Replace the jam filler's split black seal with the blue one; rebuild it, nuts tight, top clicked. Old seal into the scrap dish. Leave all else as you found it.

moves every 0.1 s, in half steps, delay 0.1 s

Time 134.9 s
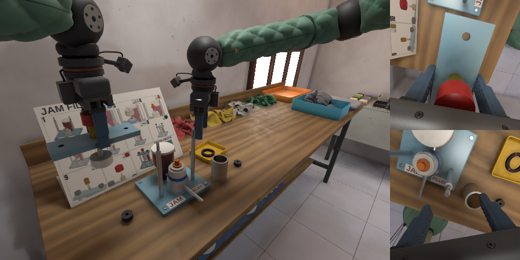C525 R511567385500600500522500598073e628484425 L452548340500600500567500426058e424477217

R571574529500506500500
R557572525
R544568519500504500500
R523554509500504500500
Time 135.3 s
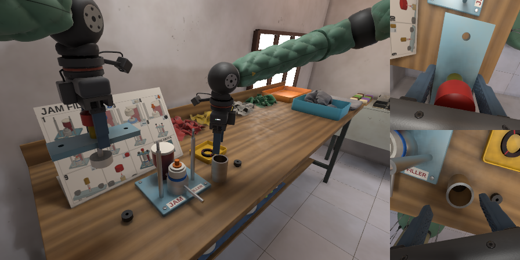C525 R523582390500600500525500597073e639489424 L452548340500600500567500426058e424477217

R512540504
R502518500
hold
hold
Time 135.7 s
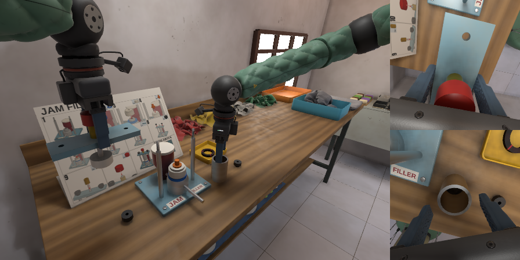C525 R524588391500600500527500596073e639492423 L452548340500600500567500426058e424477217

hold
hold
R504510501
R504522501
R502532498
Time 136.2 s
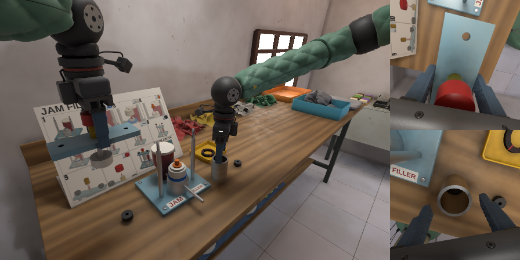C525 R524590391500600500527500596073e639493423 L452548340500600500567500426058e424477217

R500534498
R502536498
R504534499
R504532499
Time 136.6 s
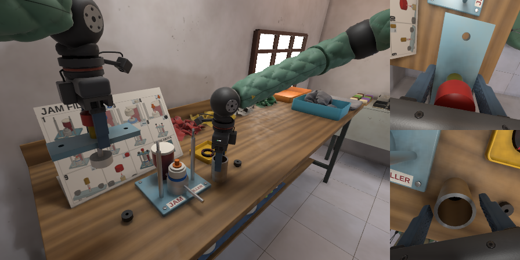C525 R524598391500600500526500596073e638497422 L452548340500600500567500426058e424477217

R502528500
R502516500
hold
hold
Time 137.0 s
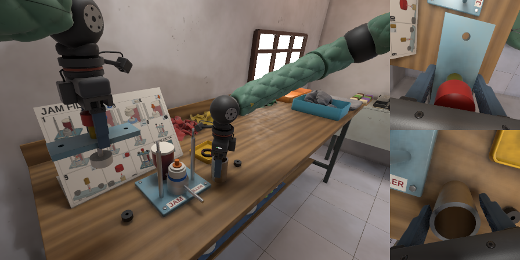C525 R524602391500600500526500596073e637499421 L452548340500600500567500426058e424477217

R502496500500500500460
R502496500500500500460
R502498498500500500460
R502498498500500500460
R502498498500500500490
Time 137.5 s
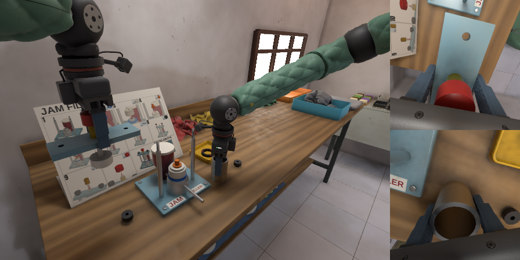C525 R524602391500600500527500596056e637499421 L452548340500600500567500426058e424477217

R502498498500500500490
R502498498500500500490
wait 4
R502478498
R499456494500498500500
R489430478500496502500
R478420454500494500500
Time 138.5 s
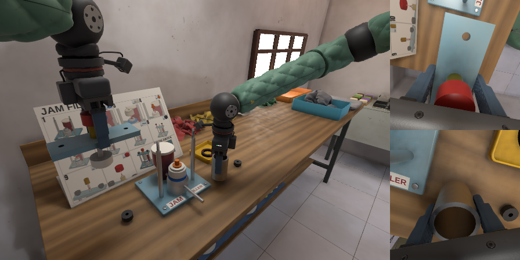C525 R523597390500600500526500597056e637496422 L452548340500600500567500426058e424477217

R471418435500492500500
R462420426500492500500
R456426425500494500500
R450426430500494500500
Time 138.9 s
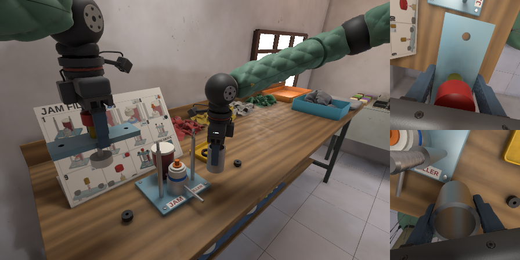C525 R517581377500600500521500598056e628492422 L452548340500600500567500426058e424477217

R438428440500492500500
R431438460500492500500
R421450488500494500500
R423470515500494500500
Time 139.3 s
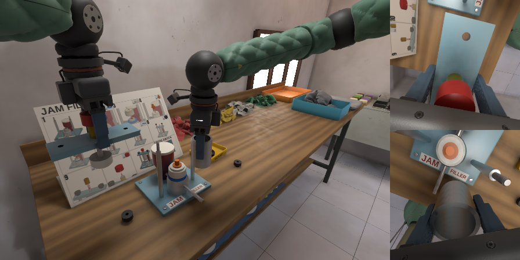C525 R503568367500600500516500599056e613488420 L452548340500600500567500426058e424477217

R433492533500492502500
R452514535500494502500
R476528525500496502500
R495530509
